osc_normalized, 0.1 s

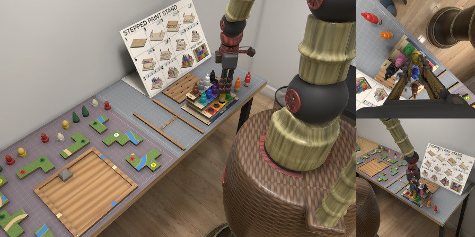R 245 -395 905, 0 0 -100, -25 97 0, 17. Base. Camera 229 581 1722, 14 -68 -72, -98 -20 0

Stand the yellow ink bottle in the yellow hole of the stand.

[-0.002, 0.001, -0.006, 0.017, 0.005, 0.000, 0.79, 0.000, 0.000, 0.000]
